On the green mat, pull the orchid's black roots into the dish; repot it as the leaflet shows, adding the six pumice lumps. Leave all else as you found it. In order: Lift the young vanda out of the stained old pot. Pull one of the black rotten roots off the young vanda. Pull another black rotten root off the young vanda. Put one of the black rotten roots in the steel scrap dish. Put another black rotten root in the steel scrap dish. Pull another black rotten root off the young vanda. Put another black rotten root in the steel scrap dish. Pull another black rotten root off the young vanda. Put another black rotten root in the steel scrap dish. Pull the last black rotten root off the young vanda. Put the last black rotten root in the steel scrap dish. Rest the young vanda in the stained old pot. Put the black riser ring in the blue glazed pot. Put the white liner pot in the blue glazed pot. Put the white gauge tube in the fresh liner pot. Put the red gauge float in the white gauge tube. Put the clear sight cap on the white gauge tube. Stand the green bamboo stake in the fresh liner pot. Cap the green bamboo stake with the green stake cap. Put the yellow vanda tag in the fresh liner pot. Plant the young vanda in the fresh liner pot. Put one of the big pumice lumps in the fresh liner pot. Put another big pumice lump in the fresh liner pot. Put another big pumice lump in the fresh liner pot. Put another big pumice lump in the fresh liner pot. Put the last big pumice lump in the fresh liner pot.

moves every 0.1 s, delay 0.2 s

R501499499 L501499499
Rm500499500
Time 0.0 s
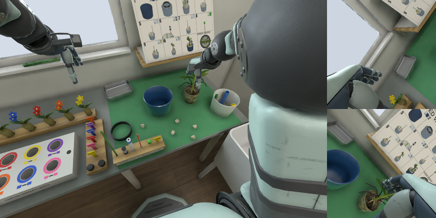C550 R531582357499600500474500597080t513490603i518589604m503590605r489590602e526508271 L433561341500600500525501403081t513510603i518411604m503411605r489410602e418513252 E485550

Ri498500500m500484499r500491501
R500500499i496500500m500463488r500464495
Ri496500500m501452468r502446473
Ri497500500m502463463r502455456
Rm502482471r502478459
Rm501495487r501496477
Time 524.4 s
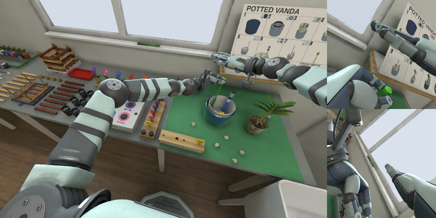C551 R568591377473588539451453573025t547587563i523622580m504627588r485621582e597542273 L572600374599514491493487401004t512474605i514452607m505464562r492466555e462571322 E515551

Lt502487496i502511495m500500497
Lr500500497
Lt501491497m500500497
L499500499i501506498m500500497r500500498
Lt500494498r500500498
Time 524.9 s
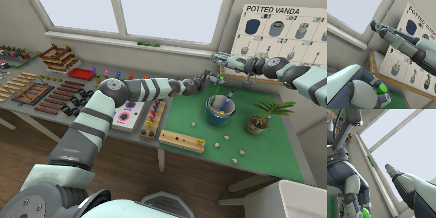C551 R568591377473588539451453573025t547587563i523622580m504627588r485621582e597542273 L572600374599514491493487401000t513468603i515459604m505464559r492466553e462571322 E515551

Lm500500497r500500498
Lt501494498i501507497r500500498
Lm500500497r500500498
Lt501493498r500500498
Lt501494498i501506498
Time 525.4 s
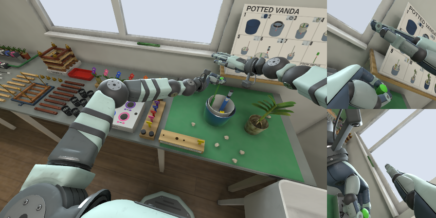C551 R568591377473588539451453573025t547587563i523622580m504627588r485621582e597542273 L572600374599514491493487401000t513468603i514459604m505464555r492466550e462571322 E515551

Lt500497499i500502499
Lt500500499i500499500m500500501r500500501
Lt500501500
Lt500501500i500499500
Lt500501500i500499500
Lt500502500i500498500
Lt500507501i499490501m500500502r500500502
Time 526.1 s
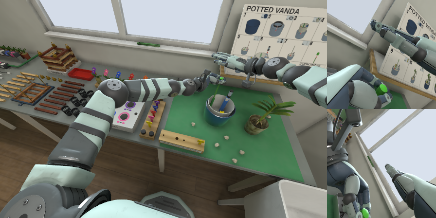C551 R568591377473588539451453573025t547587563i523622580m504627588r485621582e597542273 L572600374599514491493487401000t513469603i514457604m505463555r492466550e462571322 E515551

Lt500512501i499486501m500500503r500500504
Lt500514501i499483501m500500503r500500505
Lt500514501i499485501
Lm500500502
Lt500504500m500500504r500500501
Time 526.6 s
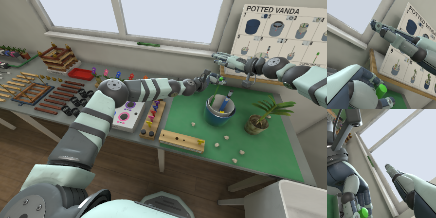C551 R568591377473588539451453573025t547587563i523622580m504627588r485621582e597542273 L572600374599514491493487401016t513481604i513442605m505464558r492466554e462571322 E515551

Lm500500504
hold
hold
L498499499
L491499499
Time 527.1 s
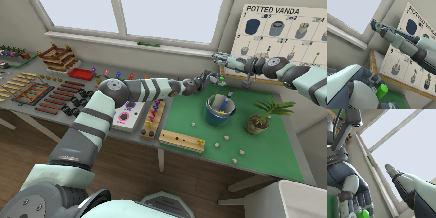C551 R568591377473588539451453573025t547587563i523622580m504627588r485621582e597542273 L572600374599514491493487401025t513487604i513435606m505464562r492466555e462571322 E515551

L482498500
L476498501
L475499501
L478508500503501496500
L483521498506501492500
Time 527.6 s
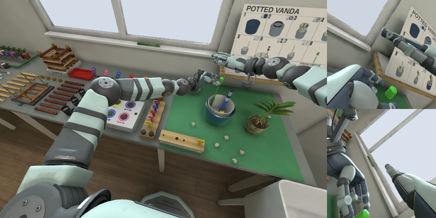C551 R568591377473588539451453573025t547587563i523622580m504627588r485621582e597542273 L564600374599514491493487401025t513487604i513435606m505464562r492466555e454570323 E515551

L489528497508501490500
L492525497508501490500
L495516496505501493500
L498505497502500497500
hold
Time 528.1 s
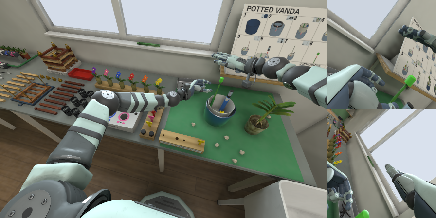C551 R568591377473588538451453573025t547587563i523622580m504627588r485621582e597542272 L558611373600501490490499400025t513487604i513435606m505464562r492466555e452585322 E515551

hold
R498511500 L499500499
R496523502500500499500
R495529503
R494530503501500499500
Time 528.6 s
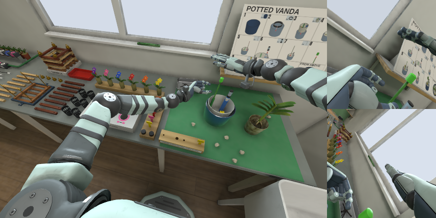C551 R567596378473588539451453573025t547587563i523622580m504627588r485621582e597544274 L558611374600500490490500400025t513487604i513435606m505464562r492466555e452585322 E515551

R495529502
R496524501
R497513500
hold
R499499498
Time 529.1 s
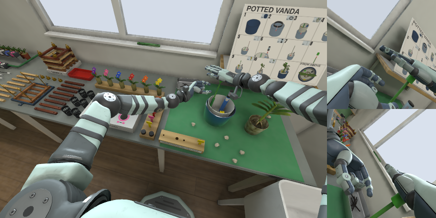C551 R565610379474588539451453573025t547587563i523622580m504627588r485621582e596552278 L558612373600500490490500400025t513487604i513435606m505464562r492466555e452585322 E515551

hold
hold
hold
R499502499
R499505499
R499507499
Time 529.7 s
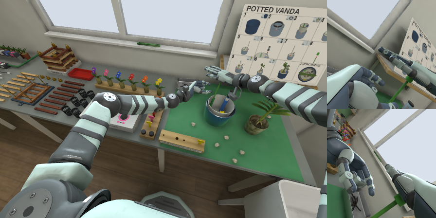C551 R565610379474588539451453573025t547587563i523622580m504627588r485621582e596552279 L558611374600500490490500400025t513487604i513435606m505464562r492466555e452585322 E515551

R499507499500501500500
hold
hold
hold
R499511498499499500500t500500499
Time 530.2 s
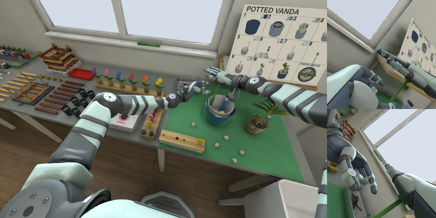C551 R565611380474588540451453573025t547587563i523622580m504627588r485621582e596553279 L558611374600500490490500400025t513487604i513435606m505464562r492466555e453585323 E515551

R499515497
R500515497
R500515498498500501500
hold
Rt498501500
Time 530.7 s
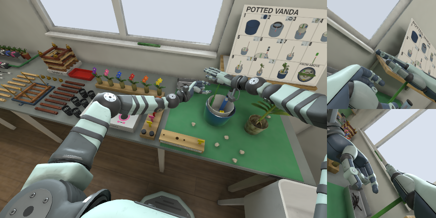C551 R565612380474588539451453573025t547587562i523622580m504627588r485621582e596554281 L558611374600500490490500400025t513487604i513435606m505464562r492466555e453585323 E515551

hold
R500516497
R500521497t499500501
R500524497
R500524497499500501500m500502497
R501524498
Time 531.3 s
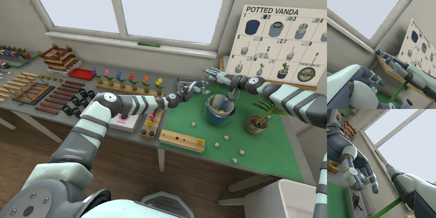C551 R565612381474588540451453573024t546588562i523622580m504627588r485621582e596554281 L558611374600500490490500400025t513487604i513435606m505464562r492466555e453585324 E515551

Rt501500500
hold
hold
R501529497
R500533497t500500499
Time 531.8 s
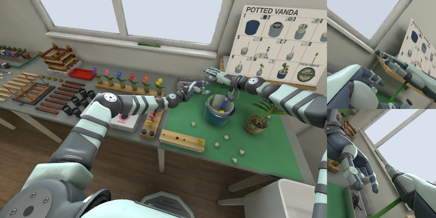C551 R565612381475588540450453573025t547587563i523622580m504627588r485621582e596554282 L558611375600500490490500400025t513487604i513435606m505464562r492466555e454586324 E515551

hold
R501534497t499501500
hold
hold
hold
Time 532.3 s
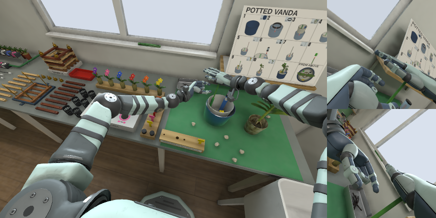C551 R565613382475588540450453573025t547587562i523622580m504627588r485621582e596555283 L558611375600500490490500400025t513487604i513435606m505464562r492466555e454586324 E515551

R502538497
R502542497
R502543496
R502503503500500500500t499501500
hold
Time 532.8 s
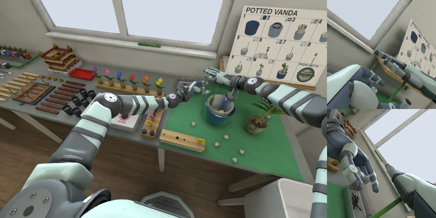C551 R566613382475588541450452572024t547587562i523622580m504627588r485621582e596555283 L558611375600500490490500400025t513487604i513435606m505464562r492466555e454586325 E515551

hold
Rt498501500
Rt496501501
hold
L500501500
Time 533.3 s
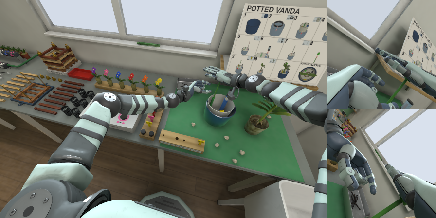C551 R565612381476588540450453573024t547588562i523622580m504627588r485621582e595553280 L558611374600500490490500400025t513487604i513435606m505464562r492466555e453585323 E515551

hold
hold
R500497498t501500500
R500489498t502499500
R500483498500500501500
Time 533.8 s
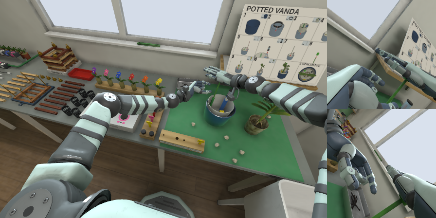C551 R565612381476588541450453573023t544588563i523622580m504627588r485621582e595553280 L558611374600500490490500400025t513487604i513435606m505464562r492466555e453585323 E515551

R500481498t502499499
R499488498
Rt501500500
hold
hold
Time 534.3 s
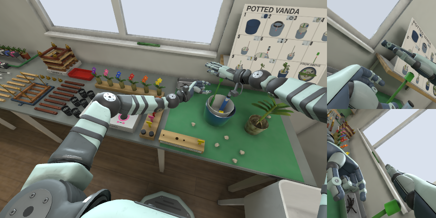C551 R565605381475588540450453573025t547587562i523622580m504627588r485621582e595549279 L558611373600500490490500400025t513487604i513435606m505464562r492466555e452585322 E515551

hold
hold
R501495498496502499500
R503490498491505499500
R504487497487506499500
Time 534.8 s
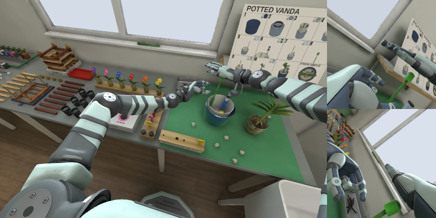C551 R565605381475588539451453573025t547587563i523622580m504627588r485621582e594548278 L558611373600500490490500400025t513487604i513435606m505464562r492466555e452585322 E515551

R505487497485507499500
R505486498485507499500
R506486498485507499500
R506485497485508499500
R505486497485508499500
